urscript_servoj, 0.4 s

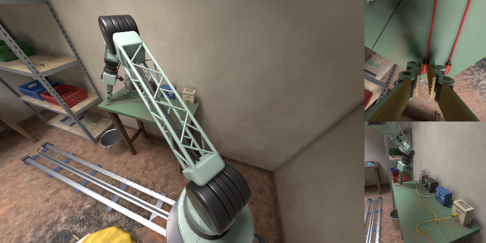R joints 12 58 62 28 54 -81, 1094 -97 33, 24 33 -91, -81 59 0, 11. Torso joints 35. Base. Camera 35 149 628, 47 -53 -70, -75 -66 0
servoj([0.2100, 1.0052, 1.0788, 0.4842, 0.9354, -1.4169])
rq_move(239)
set_torso([0.035])
set_base([0.000, 0.000, 0.0000])

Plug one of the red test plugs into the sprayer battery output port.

servoj([0.2188, 0.9229, 1.1753, 0.4725, 0.8626, -1.2825])
rq_move(255)
set_base([0.000, 0.000, -0.0004])
